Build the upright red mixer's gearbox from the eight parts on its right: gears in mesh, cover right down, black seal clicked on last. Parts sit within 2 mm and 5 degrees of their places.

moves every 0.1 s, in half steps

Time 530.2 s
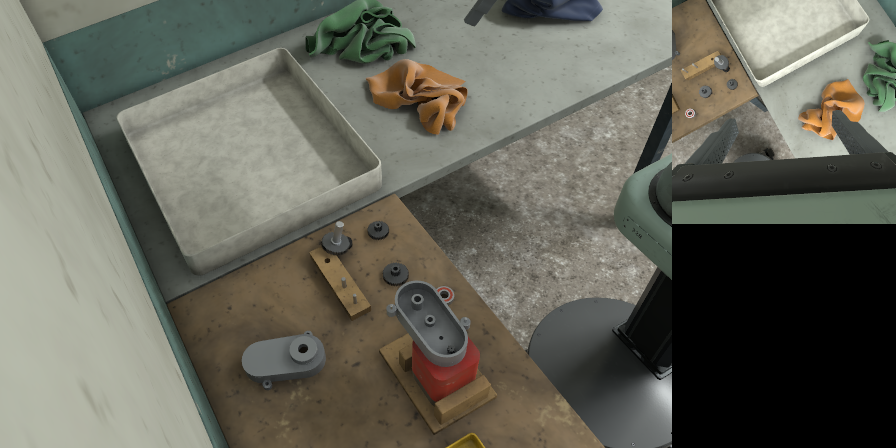C552 R541656483450587500494496600110e631579421

hold
R496504493
R490512483500498500500
R479522463500496500500
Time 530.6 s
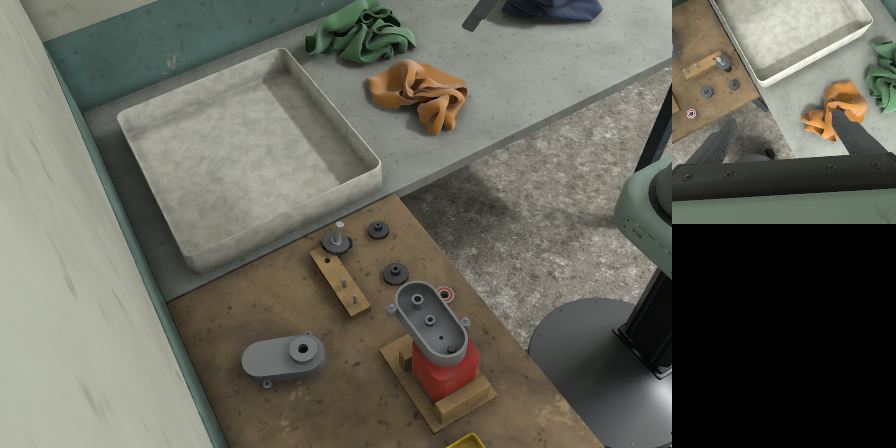C552 R539658480450587500493496600110e631579421

R466534441500494500460
R456540424498492499460
R455542420498492499460
R453542419500492500460
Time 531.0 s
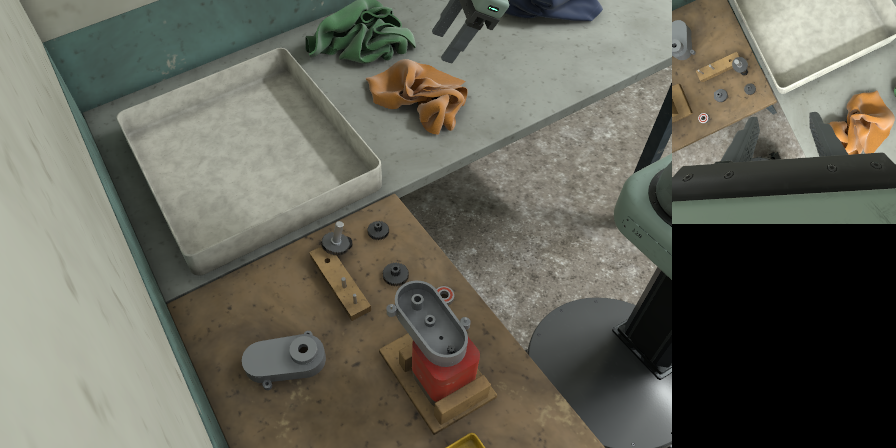C552 R529667463450587496487497599043e629579421

R453542419500492500466
R453546419498492501500
R455546420498492501500
R455548420500492500500
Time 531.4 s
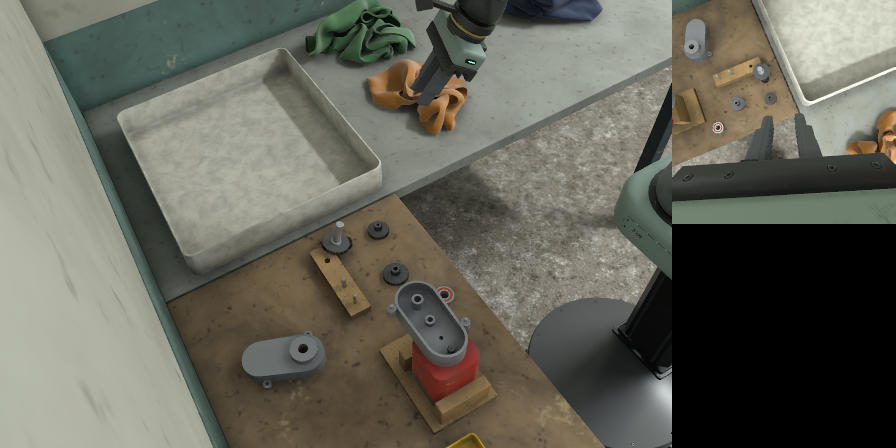C552 R519677445451587493481498598024e622580422

R455550422500490500500
R456552424498490499500
R456554424498492501500
R456556424499492502500
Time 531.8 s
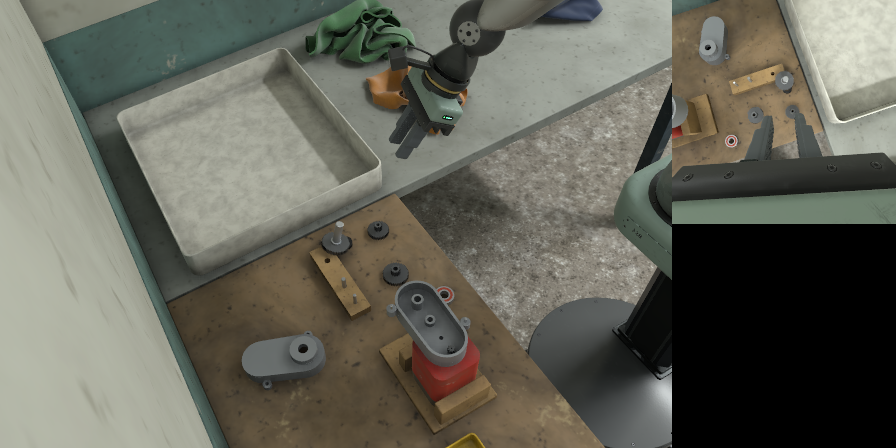C552 R509690428451587489475498597024e610583425

R457558427500492500500
R459562429498492499500
R461564430498492501500
R462564432499492502500
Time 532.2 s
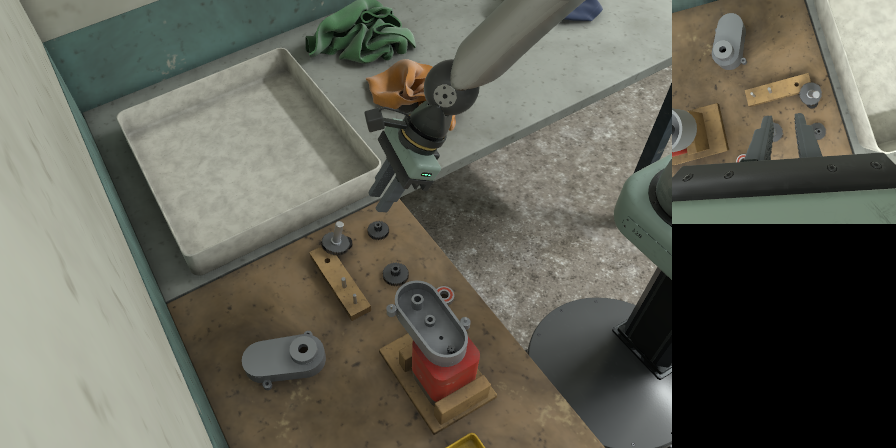C552 R500704412452586485468499595024e595588425

R462566432500492500500
R462568434498492499500
R463570436498492501500
R466572441499492502500
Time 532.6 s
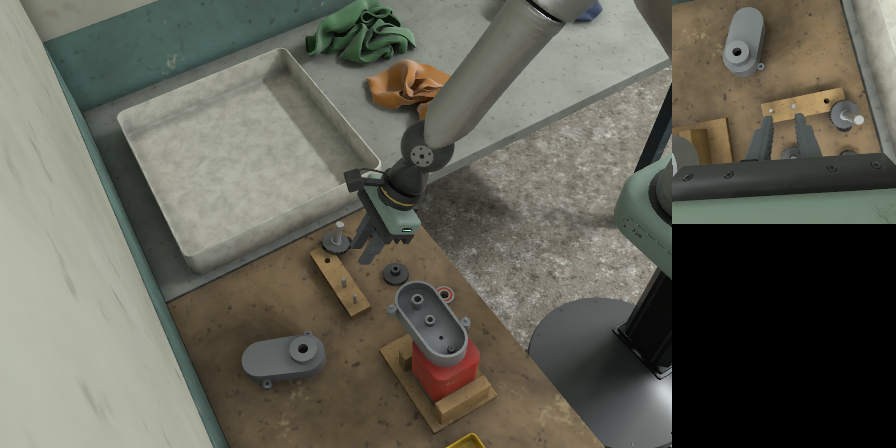C552 R492719398453586481463500593024e578598422

R471574447500492500500
R479562461498494499500
R489544480
R495524495499498502500
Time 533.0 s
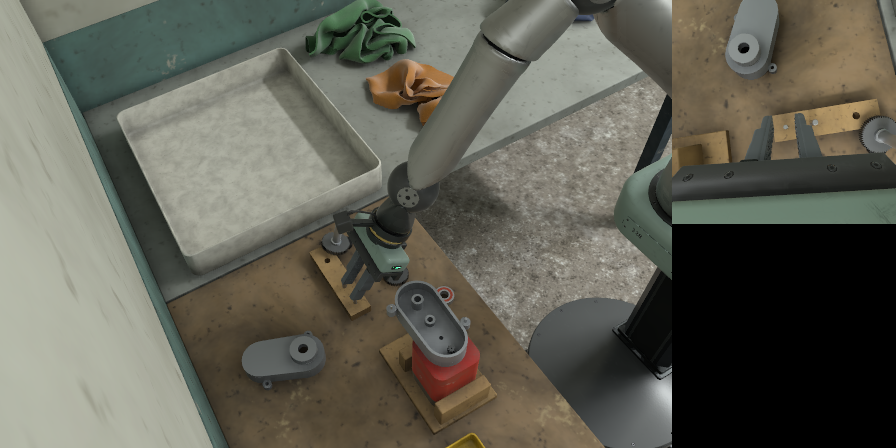C552 R488731391454586479459500591024e567608420

hold
hold
hold
hold
R501516502
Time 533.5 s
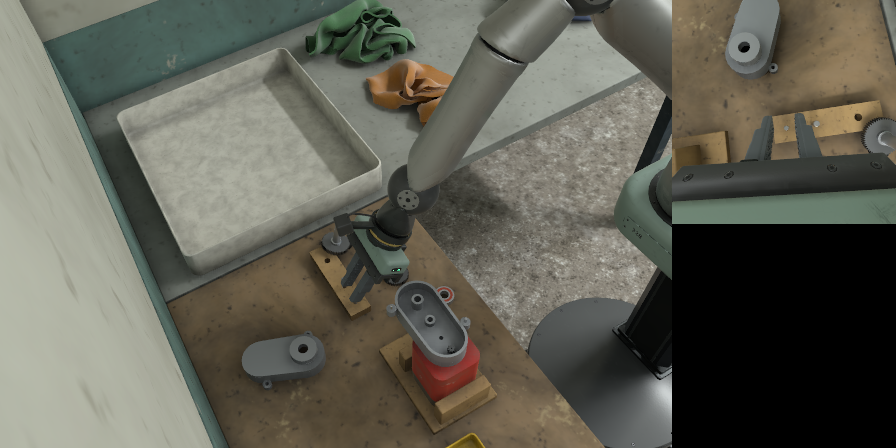C552 R487732390454586479459500591024e566609421

R501530502
R501530504
R501522502
R500512500
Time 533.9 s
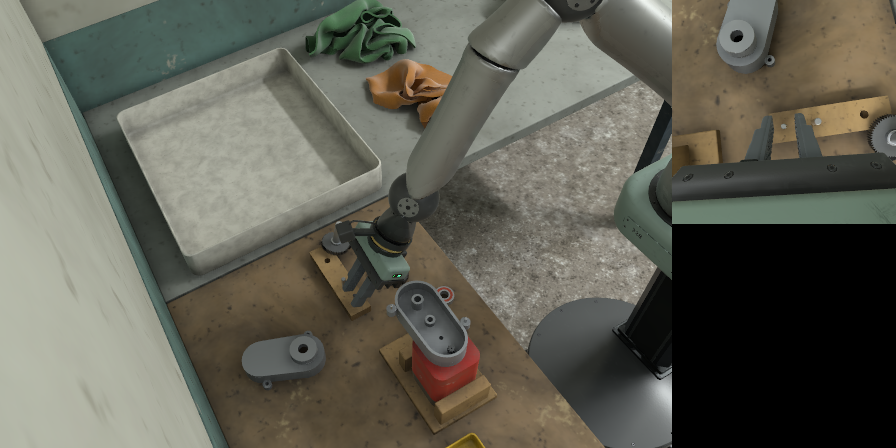C552 R488738391454586479459500591024e562613424

R500506500501500498500
hold
hold
hold
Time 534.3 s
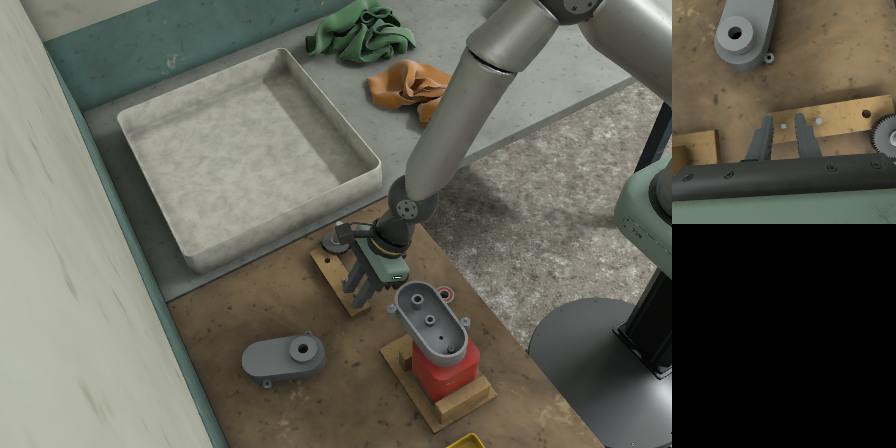C552 R488738391454587479459500591024e562613423

R501500498500500500476
hold
R500500500
hold
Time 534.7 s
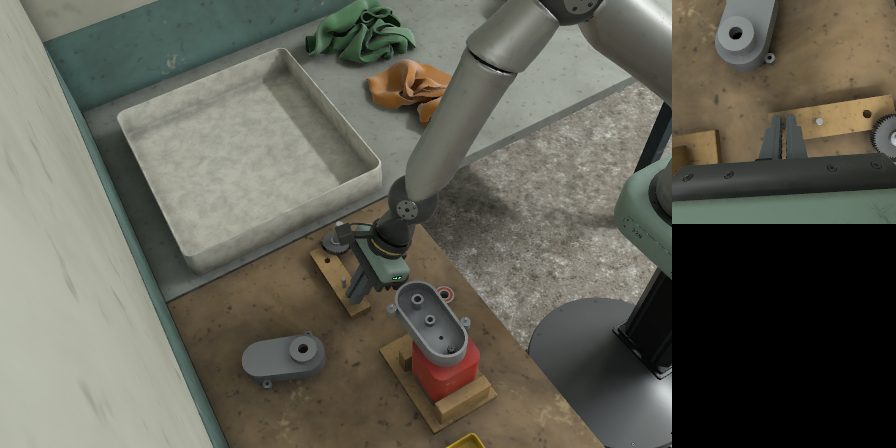C552 R488738391454587479459500591004e562613423

R500492500
R500480500
R503460497
R506438493500496500500
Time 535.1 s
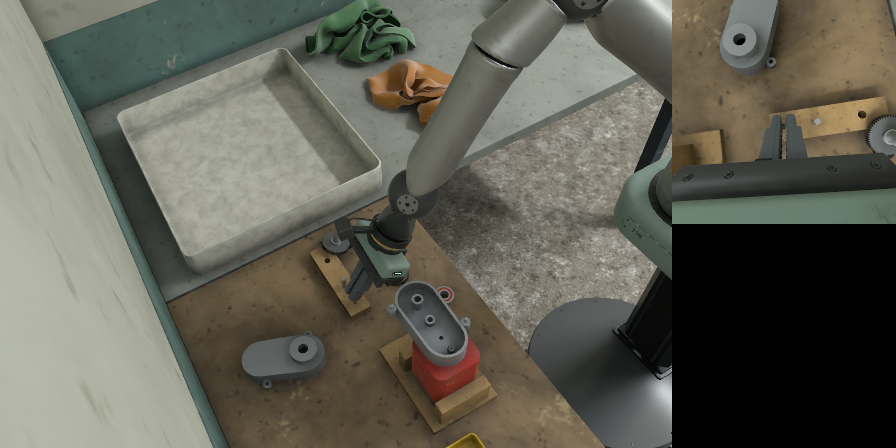C552 R488734391454586479459500591004e565610422

R514422485500492500500
R524412473500490500500e560444483
R533410463500490500500e567446481
R540414459500490500500e570448477
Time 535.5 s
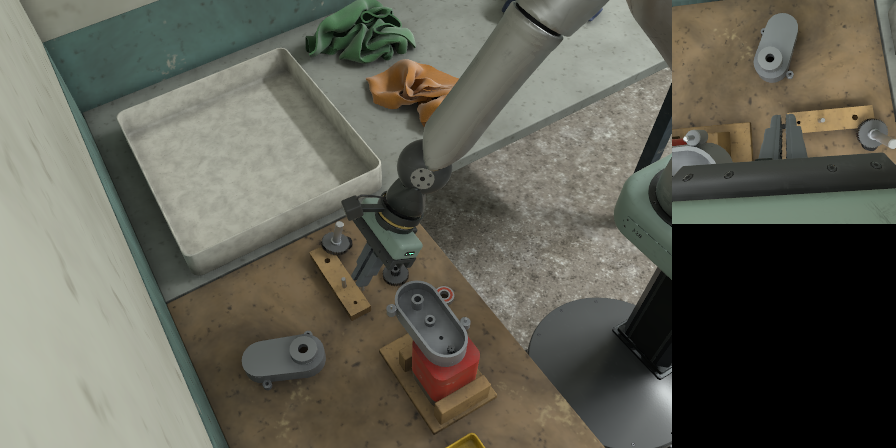C552 R493715385455586476452500588004e578598418

R543420454500490500500e568454477
R546424450500490500500
R552432445501488498500
R558442439501488498500
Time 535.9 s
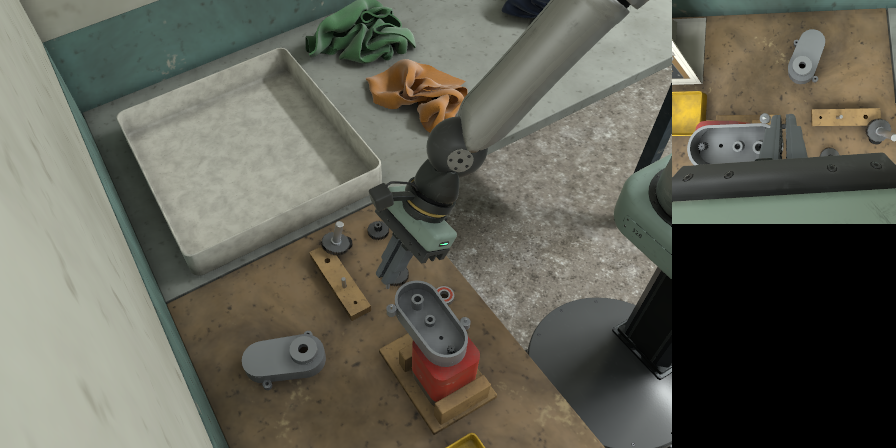C552 R504698374458586472445500584004e594588412

R564464432500490500500
R567488429500490500500
R558518439500490500500
R540546457500490500500
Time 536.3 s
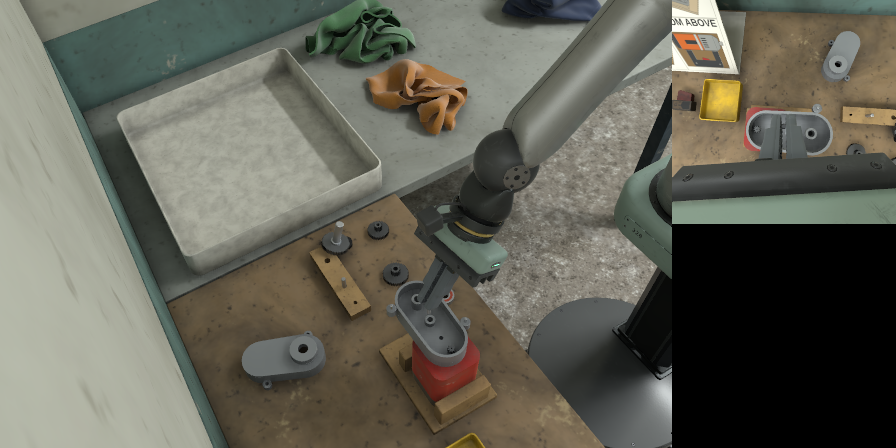C552 R518695360460586470439500579004e603585407

R521554475
R508544492498498499500
R502526499
hold
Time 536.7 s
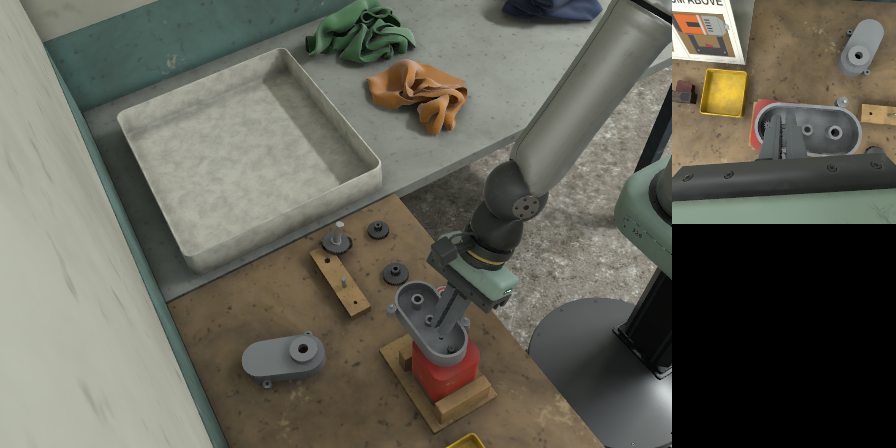C552 R521704357461586468437500578004e597587407

hold
R500500500
hold
R500502500
R499504502
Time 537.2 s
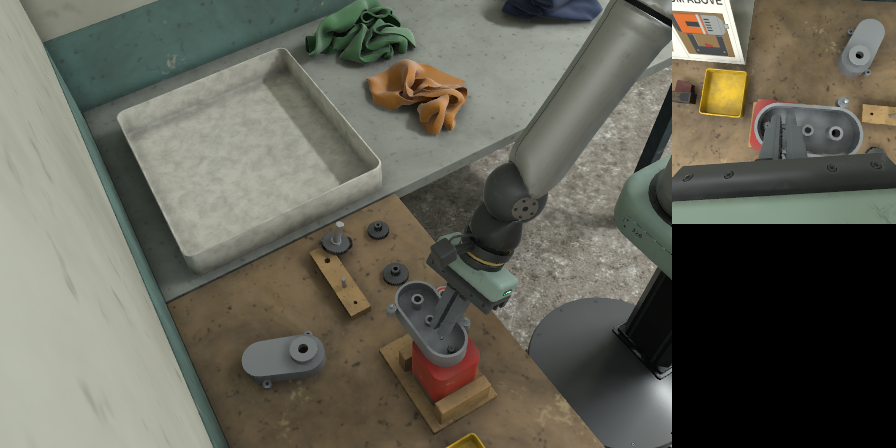C552 R521704356461586468437500578004e596588407

R499506502502500501500
R500508500
R502510499
R500512500
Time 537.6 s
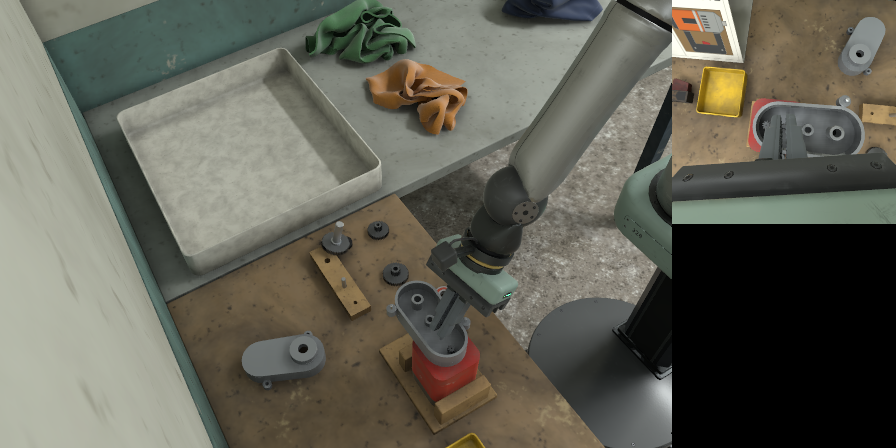C552 R521706357461586469437499578004e596588406

R500514500
R498512499
R500508500
hold
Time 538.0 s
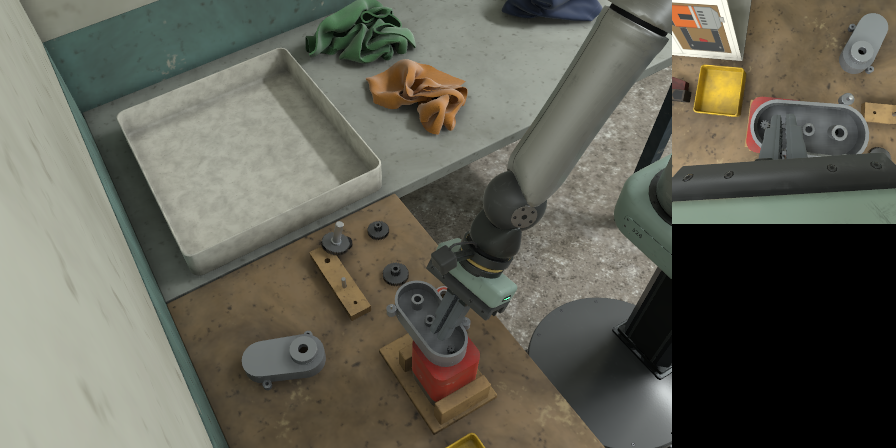C552 R521708357460586468437499578004e594589406

hold
R500500500
hold
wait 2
R500500500500500500515
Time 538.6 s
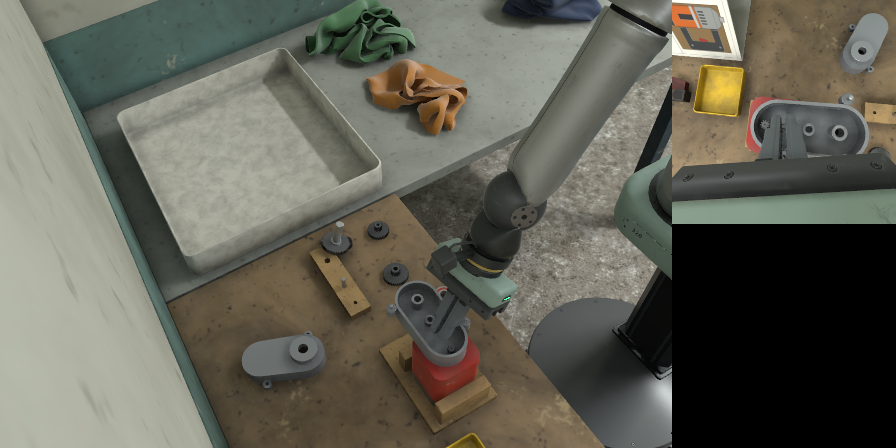C552 R521708357461586468437500578004e594589406

R500500500500500500513
hold
hold
R500496500
R500486500
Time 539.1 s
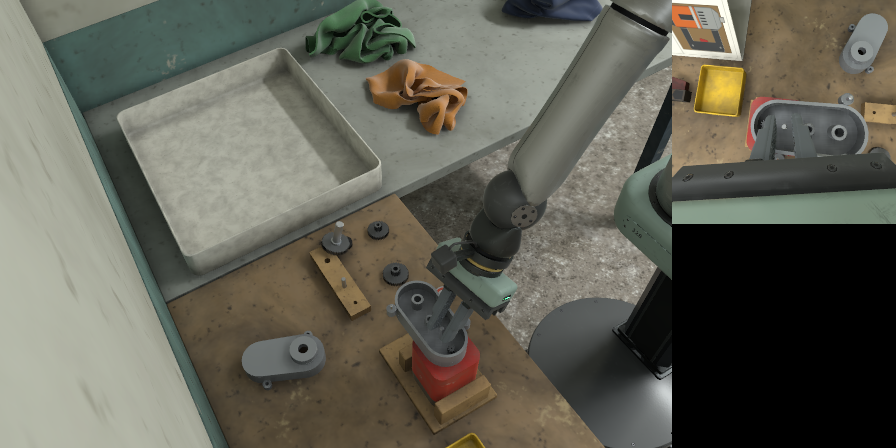C552 R521708357461586468437500578017e594589406

R495468505
R486444515500504500500
R471438532500508500500
R453460554500512500500
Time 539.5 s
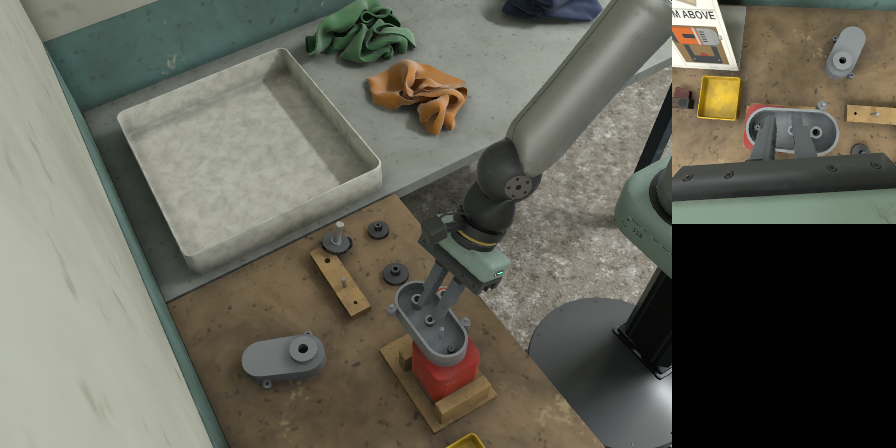C552 R516696362459586470440499580017e601586407

R438488570500512500509
R435512574500512500500
R436530570500512500500
R439544567500512500500
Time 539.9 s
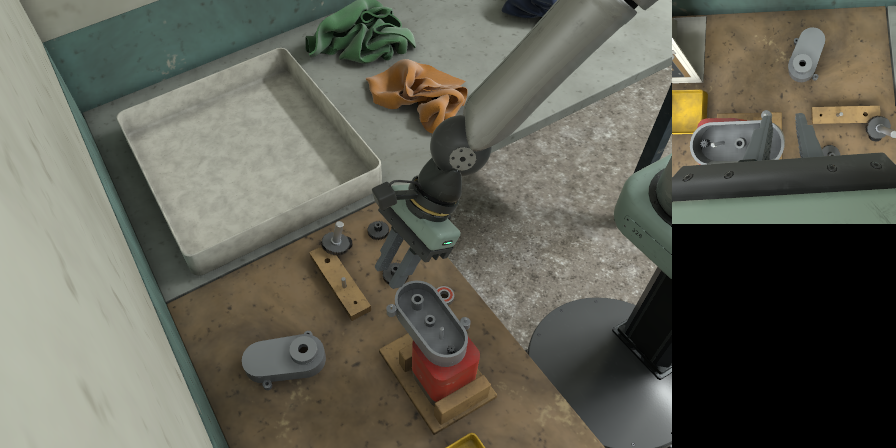C552 R502700378457586474448500585026e593589411

R444552564500514500500
R449560561499514502500
R452568558499512502500
R455572554500512500500
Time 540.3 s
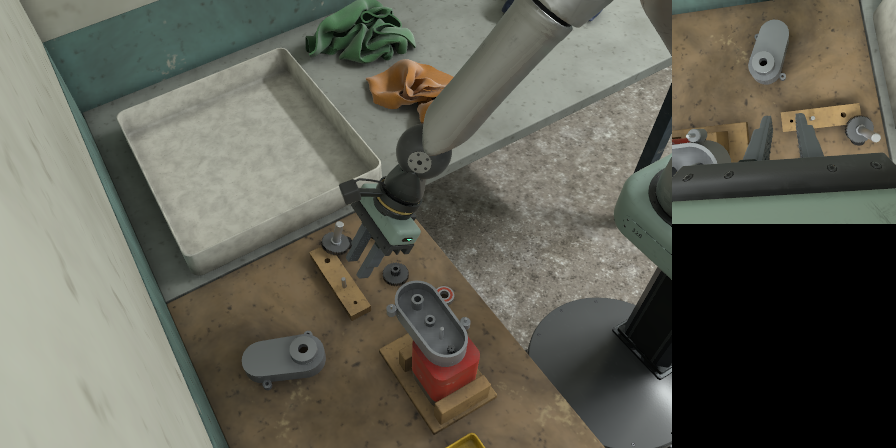C552 R490714391455586478457500590026e579597417

R459572547500512500500
R464574542500512500500
R473568532499510502500
R485550517501506502500
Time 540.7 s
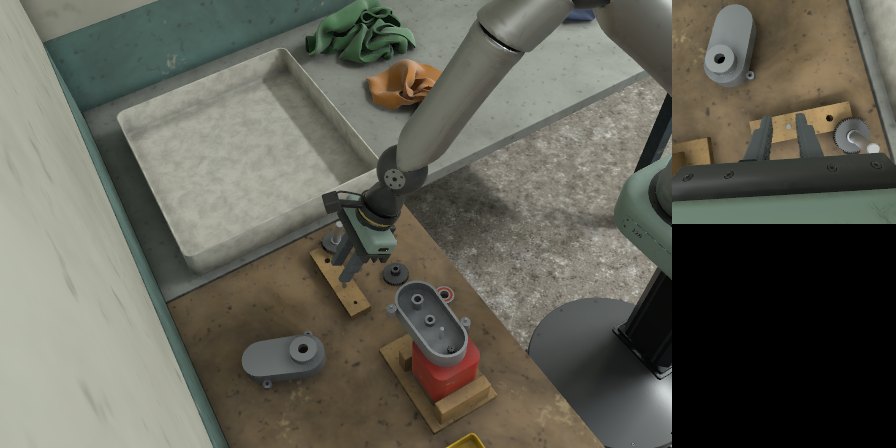C552 R483730399453586482464500593026e567608423

R496530507502504501500
R500512500500502500500
hold
hold
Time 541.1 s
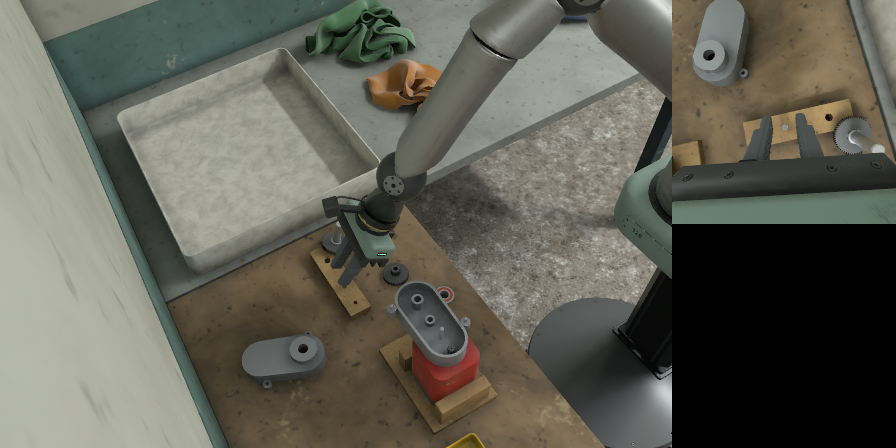C552 R483732400452586483465500594026e565610423

R500500500
R500506500
R500520500
R500528500
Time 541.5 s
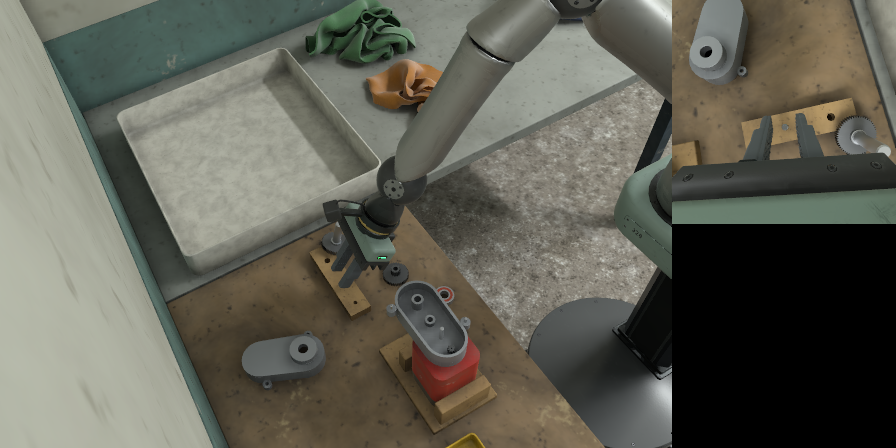C552 R483735400453586483465500594026e563612424

R500526500
R502520501
R500512500
hold
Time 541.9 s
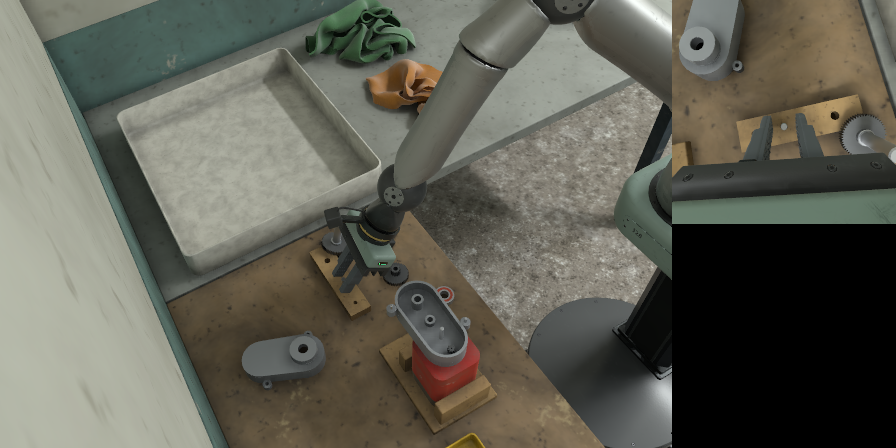C552 R483739400452586483465500594026e561615426

hold
R500500500500500500474
hold
hold
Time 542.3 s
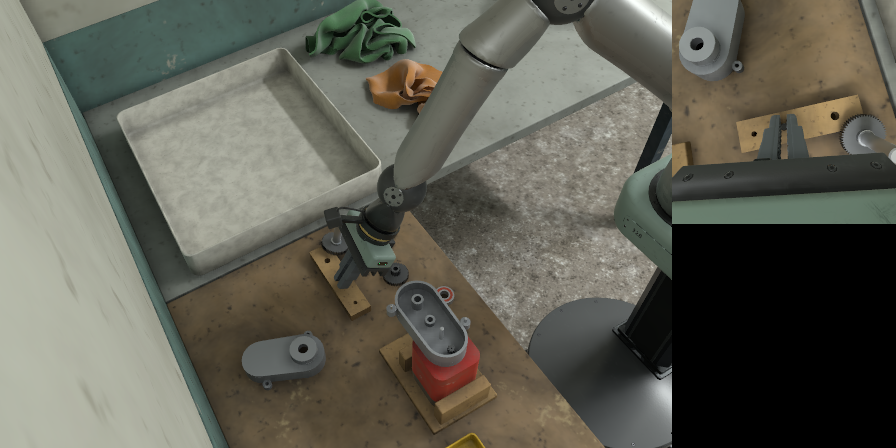C552 R483739400452586483465500594006e561615426

hold
hold
R500490500
R500476500
R503454497500498500500
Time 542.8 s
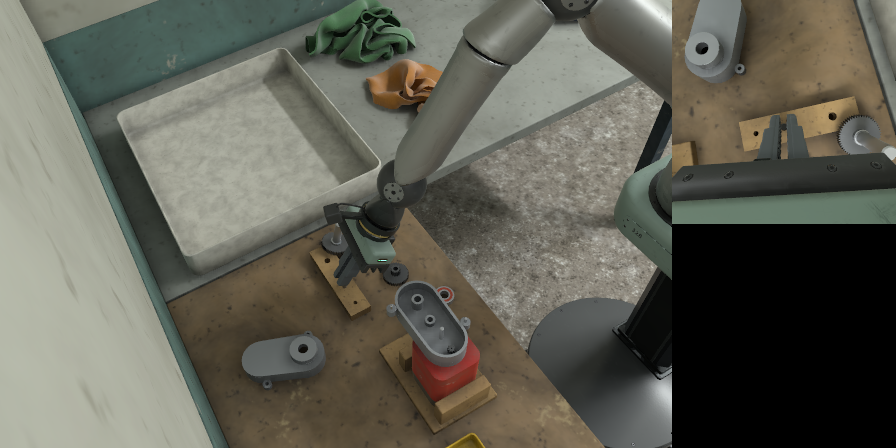C552 R483735400452586482465500594006e562613425

R506436493500496500500
R514422485500492500500e549450488
R523412475500490500500e557446488
R532412467500490500500e561446479
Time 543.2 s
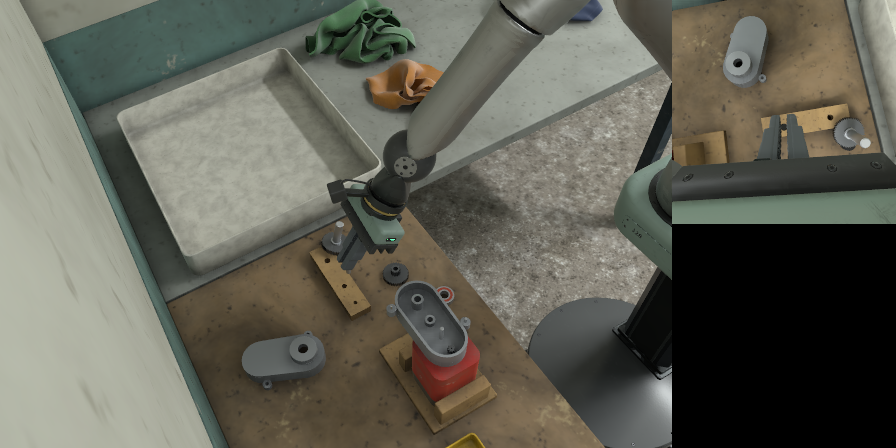C552 R487717396453586480459500591006e573602422

R538420458498490499500e562450475
R544430452500488500500e563456473
R552436444500488500500e563460473
R556446438501490498500e561464473
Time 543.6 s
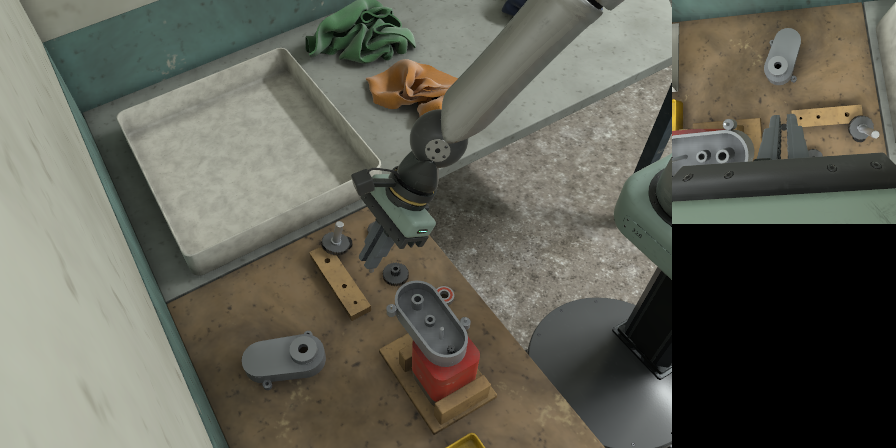C552 R496703386455586476452500588006e587592416

R558454437501490498500e559470474
R564466432500488500500e554476477
R566478431500488500500
R558502437500490500500
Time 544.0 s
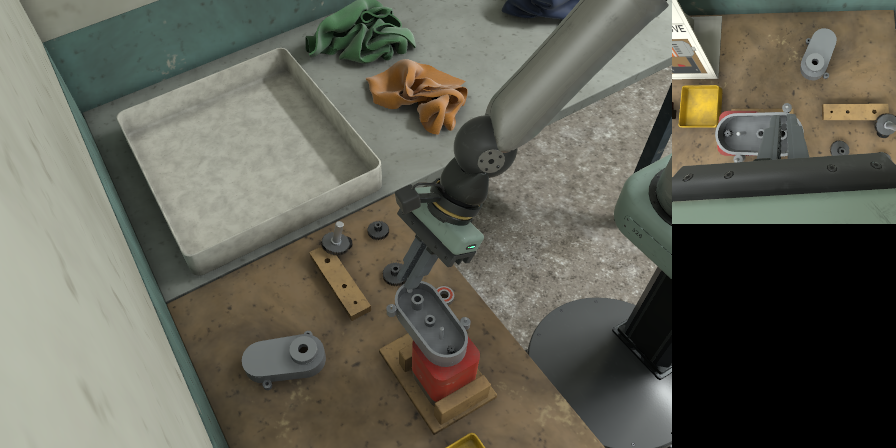C552 R511695369457586472445499583006e600586411

R547526446498490499500
R530534466
R511532489500498500500
R503520497
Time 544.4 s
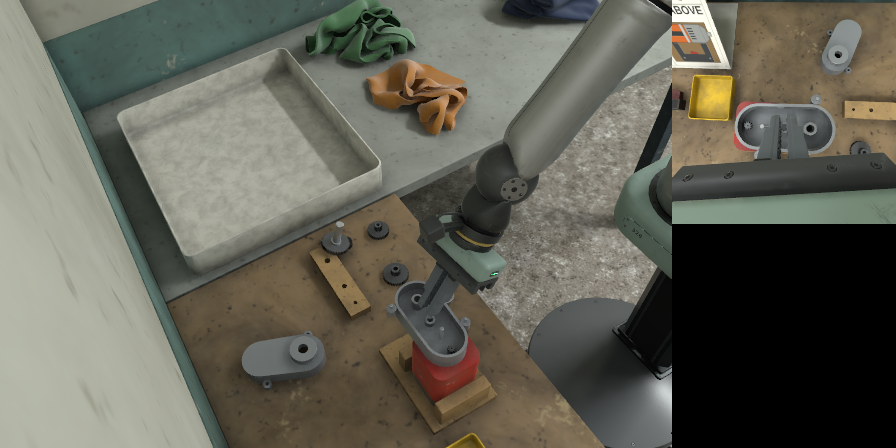C552 R517702363458586470441500581006e598587409

hold
hold
hold
hold
R499502502501500498500
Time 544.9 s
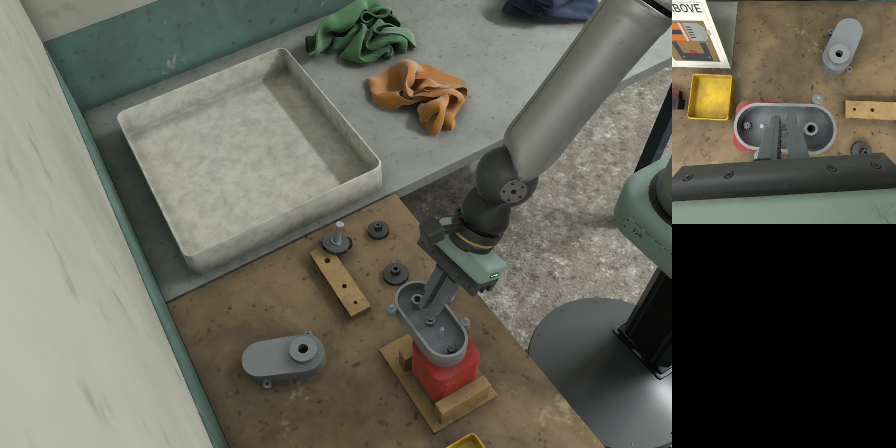C552 R517702363458586470441500581006e598587409

R499504502
R500506500
R500510500
R500512500
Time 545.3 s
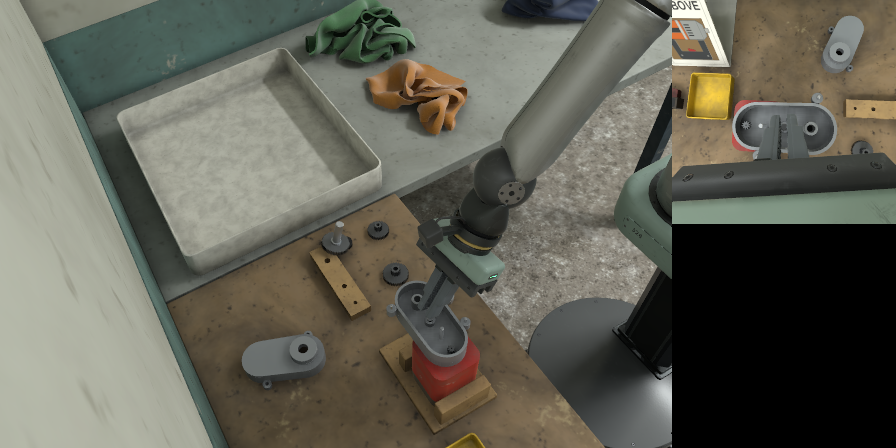C552 R517704363459586470441500581006e596587409

R500512500
R500510500
R500510500
R500506500
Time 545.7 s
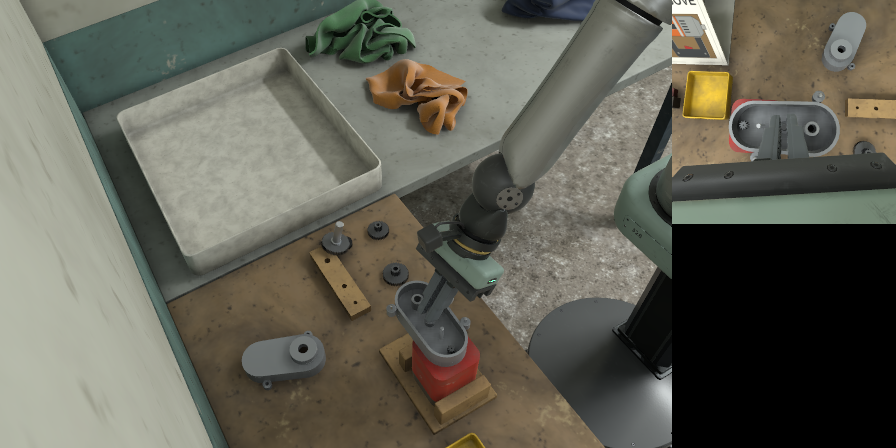C552 R517706363459586470441500581006e595588409

hold
hold
R500504500500500500515
R500504500500500500513
hold
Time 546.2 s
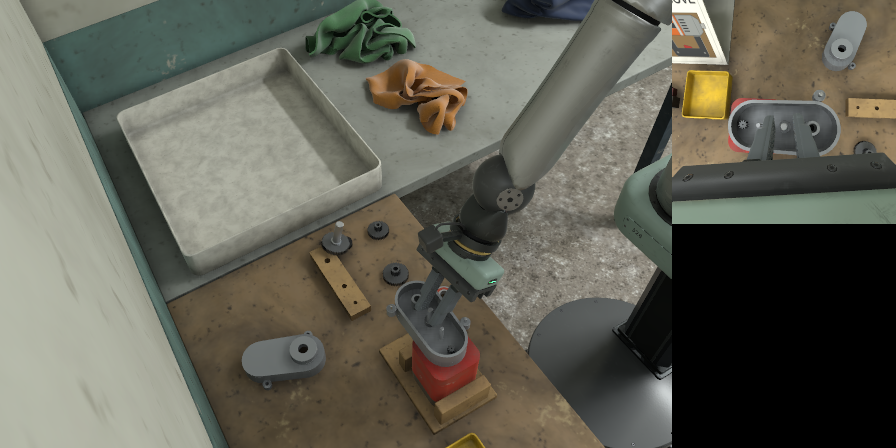C552 R517707363459586470441500581019e594588409

hold
R500494500
R500480500
R498464508
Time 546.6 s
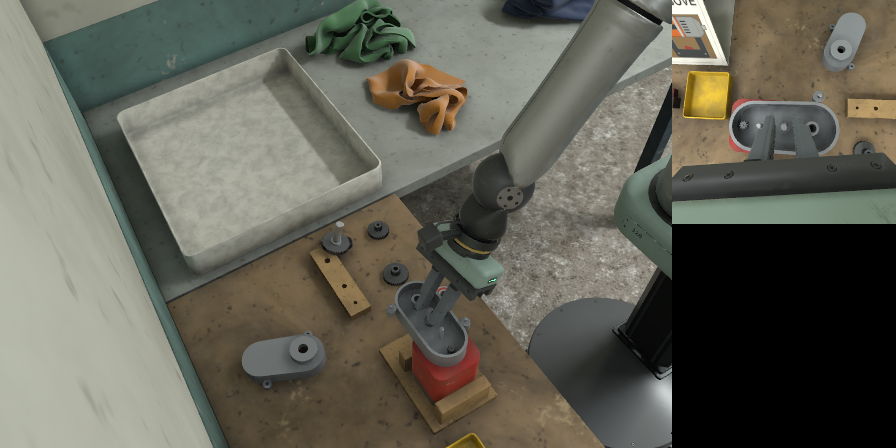C552 R517705363459586470442500581019e596588409

R493448525500504500500
R487450550501510498500
R482472574501512498500
R475500593500514500511
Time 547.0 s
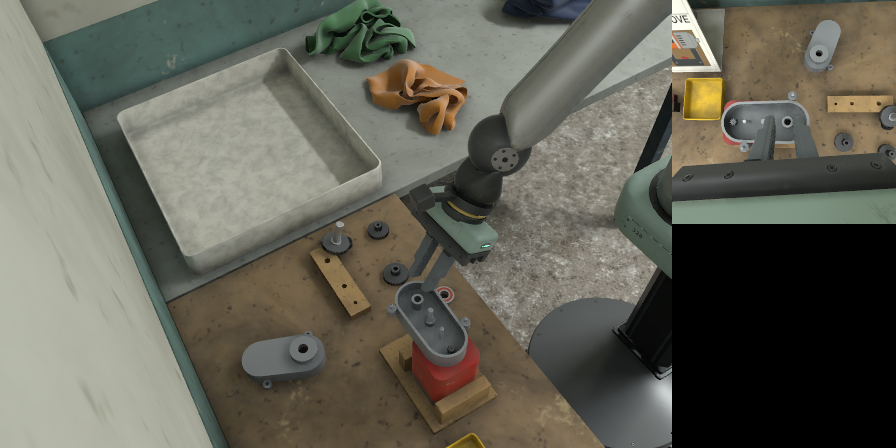C552 R514696374458586473446500584019e603585412

R474518597500514500500
R475532593501514498500
R476542589501514498500
R479548588500512500500
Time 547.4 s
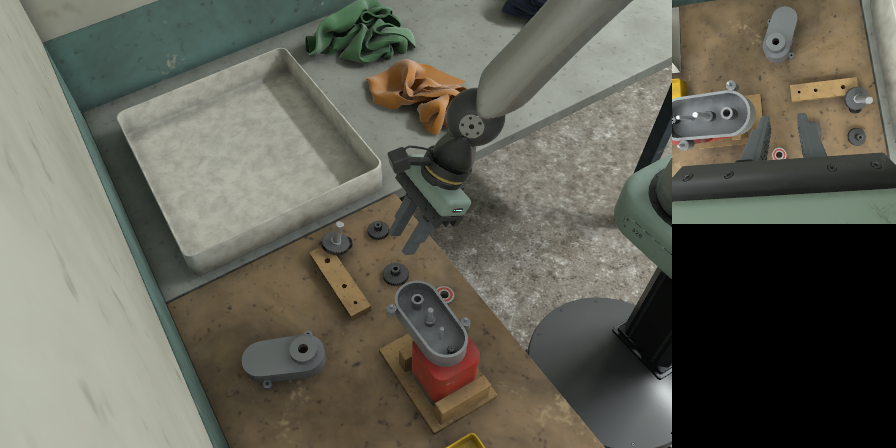C552 R509701392456587477455501589030e597587419

R480552584502512501500e458524557
R480558582502514501500e455530559
R479562577500514500500
R482564576500514500500
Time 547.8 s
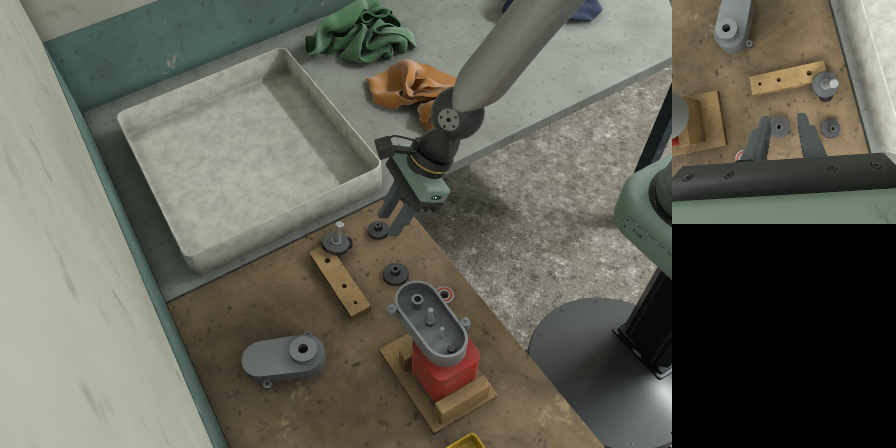C552 R504715413454587482465500594030e587593432

R482568574500514500500
R484570568501514498500
R483570564502512499500
R487562550502510501500
